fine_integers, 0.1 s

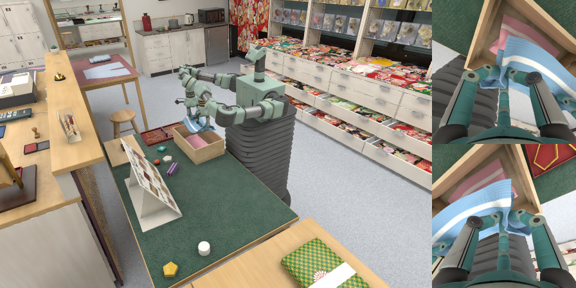R 397 -203 181, 0 0 -100, -85 -53 0, 7, tips 0 -8 147, 13 10 147, -10 5 147. L 390 -44 182, 0 0 -100, 88 -47 0, 8, tips 0 9 147, 14 -8 147, -10 -6 146. Base. Camera 998 1226 972, -39 -74 -55, -87 49 -4
39659,-20338,18137,-27419,15283,-1,734,0,-785,14664,1259,986,14718,-999,498,14706,38966,-4433,18181,26888,16186,32,805,0,878,14678,1356,-797,14700,-1012,-561,14624,0,0,0

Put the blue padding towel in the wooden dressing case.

39886,-20299,13690,-27487,15156,28,0,0,-59,14327,384,219,14226,6,-20,14174,39265,-4332,13739,26969,16231,21,0,0,89,14282,340,-185,14115,-129,-52,14132,-4,-7,-2
